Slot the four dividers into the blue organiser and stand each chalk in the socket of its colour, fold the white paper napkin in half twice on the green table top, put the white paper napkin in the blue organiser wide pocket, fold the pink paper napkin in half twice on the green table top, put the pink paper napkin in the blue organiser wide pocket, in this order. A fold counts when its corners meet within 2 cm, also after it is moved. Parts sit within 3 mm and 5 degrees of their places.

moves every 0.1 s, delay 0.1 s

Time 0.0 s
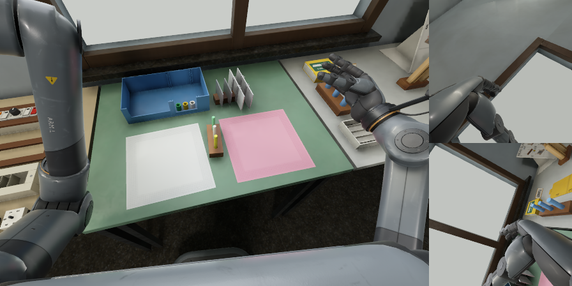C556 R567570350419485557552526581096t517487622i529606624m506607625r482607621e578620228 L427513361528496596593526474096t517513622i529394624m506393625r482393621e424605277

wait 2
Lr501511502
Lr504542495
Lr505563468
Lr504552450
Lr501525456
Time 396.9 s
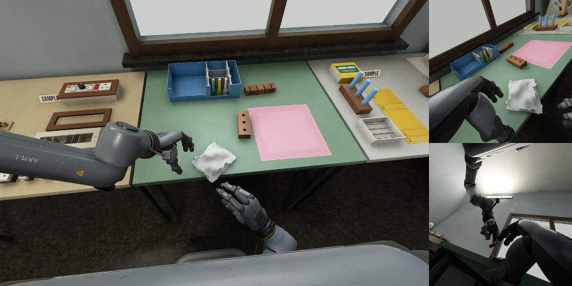C556 R510649301424521562486402516064t516506623i527587624m506587624r487540567e592609215 L479628323522596486475492403064t517493624i527413624m506413625r487460567e389531278

L509496524503503515500
L507497520502503513500
L506498515502503510500
L504499509
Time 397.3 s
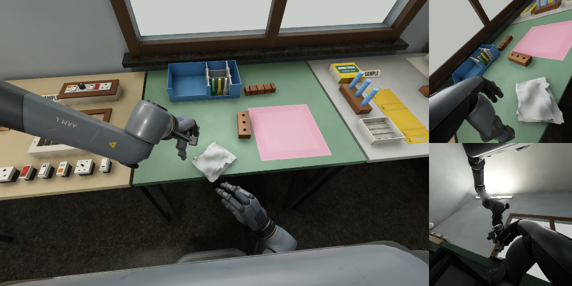C556 R510649301424521562486402516064t516506623i527587624m506587624r487540567e592609216 L481627333500599488473489404064t517493624i527413624m506413625r487460567e404522291

L501500503501500502500
hold
hold
hold
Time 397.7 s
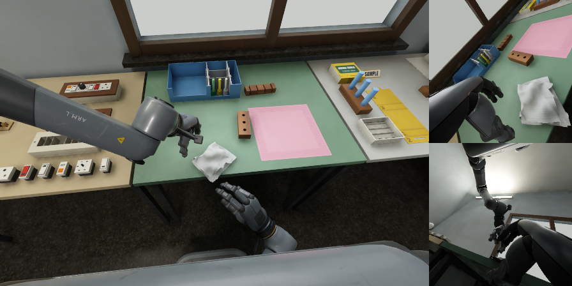C556 R510649301424521562486402516064t516506623i527587624m506587624r487540567e592609216 L481627334496599490472489405064t517493624i527413624m506413625r487460567e408520293

Le493510499
Le484523497
Le479531495
Le480533494
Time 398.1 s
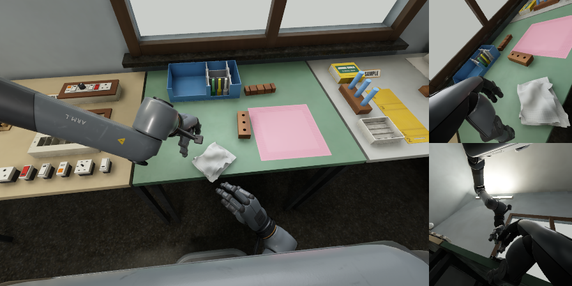C556 R510649301424521562486402516064t516506623i527587624m506587624r487540567e592609216 L482627334496599489472489405064t517493624i527413624m506413625r487460567e402528292

Le481532493
Le485533493
L499501499e487533492
Le487534491
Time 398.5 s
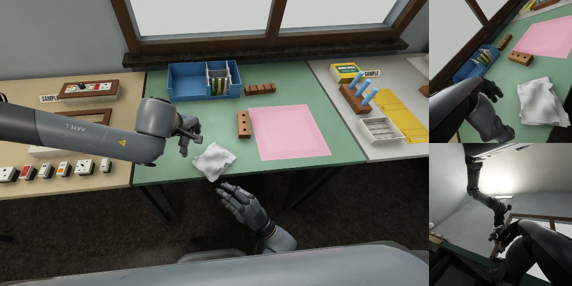C556 R510649301424521562486402516064t516506623i527587624m506587624r487540567e592609216 L482627334496599490472489405064t517493624i527413624m506413625r487460567e397539289

Le490537490
Re503500503 L500500500e492537490
Le495535490
L500501500e497537489
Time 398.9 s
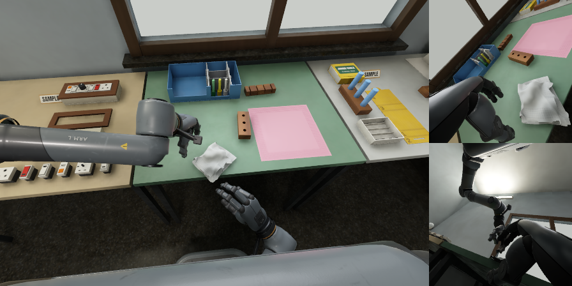C556 R510649301424521562486402516064t516506623i527587624m506587624r487540567e593609216 L481627334496599490472489405064t517493624i527413624m506413625r487460567e393554285

Le499537488
L499501500500499500500e501536488
Le501521493
L500500500
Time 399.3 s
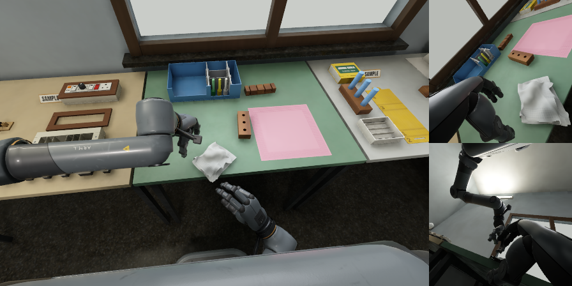C556 R510649301424521562486402516064t516506623i527587624m506587624r487540567e593609217 L481627334497599489472489404064t517493624i527413624m506413625r487460567e392569280

hold
hold
hold
L509500505495500501500
L519499511490499502500
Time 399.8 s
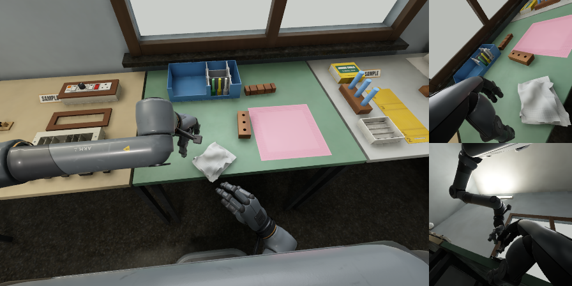C556 R510648301424521562486402516064t516506623i527587624m506587624r487540567e593609216 L481626334497599490472489404064t517493624i527413624m506413625r487460567e392570280

L528498516486498503500
L532499517485498504500
L532505516485499504500
L528512514487499504500
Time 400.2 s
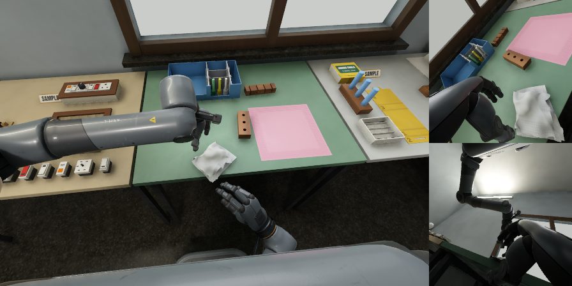C556 R510649301424521562486402516064t516506623i527587624m506587624r487540567e593609216 L491626340493596471475471408064t517493624i527413624m506413625r487460567e405570292

L518520510492499502500
L509525504
L503522497
L501515492
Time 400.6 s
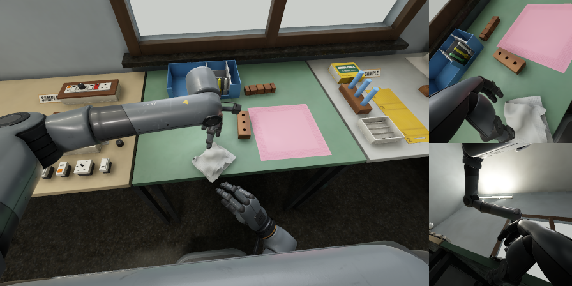C556 R509649301424521562486402516064t516506623i527587624m506587624r487540567e593609216 L500634344490590459478457412064t517493624i527413624m506413625r487460567e418573299

L501508489
L501502489
L501500490
L501500490
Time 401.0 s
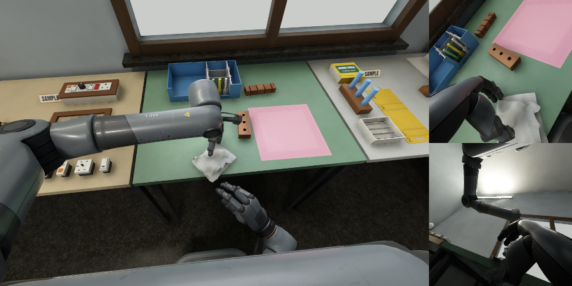C556 R510649301424521562486402516064t516506623i527587624m506587624r487540567e593609216 L500638340490591460478458412064t517493624i527413624m506413625r487460567e417576298

L501500490
L501500490
L501500492
L501500494
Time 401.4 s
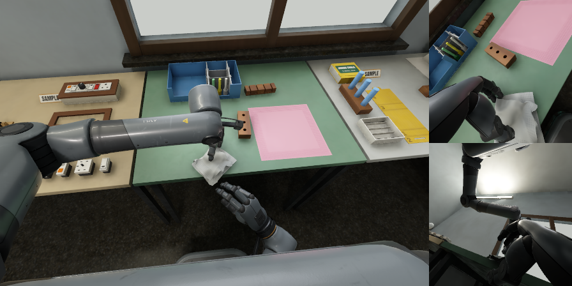C556 R510649301424521562486402516064t516506623i527587624m506587624r487540567e593609216 L501638336490591460478458412064t517493624i527413624m506413625r487460567e416577297

L500500497
hold
hold
hold
R493500508t500504500i500496500m500497500 L500497502
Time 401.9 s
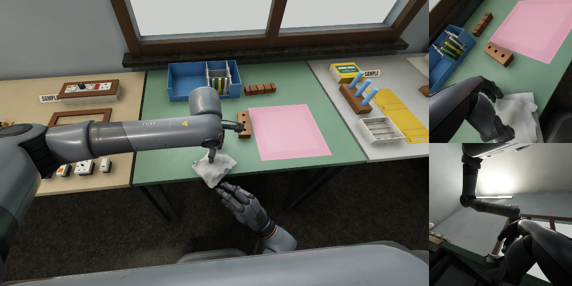C556 R510649301424521562486402516064t516506623i527587624m506587624r487540567e593609216 L501638334490591460478458412064t517493624i527413624m506413625r487460567e416577296

R486500517t500510500i499491500m500492500 L499493505
R484500522t500513500i499487500m500488500 L497486507e499490504
R485500521t500512500i499488500m500488500 L494480507501500500500e495487503
R487500517501500500500t501510500i499488500m500488500 L486477506504500499500
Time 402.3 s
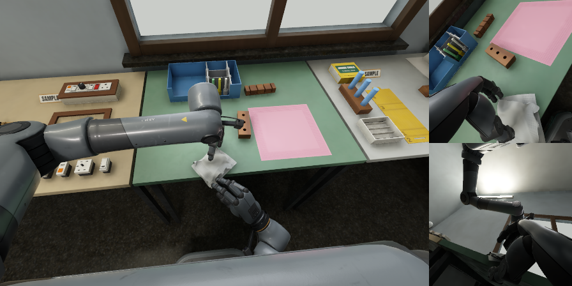C556 R505649307424521562486402516049t516514623i526579624m506580624r487540567e590612220 L500635336490591459478458412064t517493624i527413624m506413625r487460567e416575297

R489500513t500509500i499489500m500488500 L477478503508501498500
R494499507t500509500i499489500m500488500 L469486500511502497500
R498498502t500509500i499490500m500489500 L465493497513502496500
R500497500t500510500i500495500m500495500 L467498496512502497500
